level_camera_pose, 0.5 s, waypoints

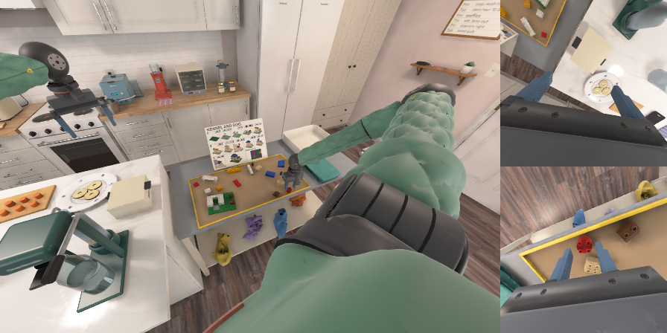R 249 797 660, 1 100 0, -96 1 -27, 43. L -564 315 534, 0 100 0, -71 0 -70, 110. Camera 848, 0 69 73, 100 0 0
R562699415501600500404501473043 L359579384500600500429500430110

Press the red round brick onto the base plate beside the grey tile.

R562705415500600500401500486043
